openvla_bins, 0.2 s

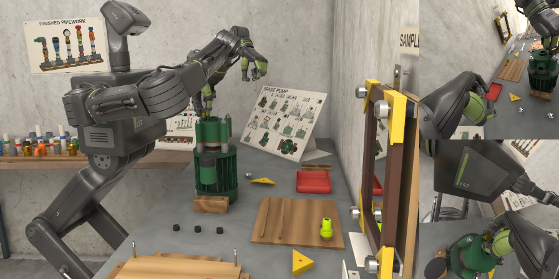R -18 -82 1135, 5 97 25, -58 -17 79, 13, tips 15 29 124, 24 59 126, 7 56 127, -10 40 66, -21 39 60. L 151 -206 1360, -4 100 1, -56 -3 83, 8, tips 18 -30 106, 18 -64 108, 6 -44 74, -10 -40 66, -22 -39 60. Base. Camera 487, -5 -97 -25

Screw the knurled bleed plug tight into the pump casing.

128 128 129 133 214 150 0 129 137 125 127 122 126 127 126 126 128 128 127 128 128 126 128 128 128 128 128 128 23 128 128 128 128 128 128 128 128 128 128 128 128 128 128 128 128 128 128
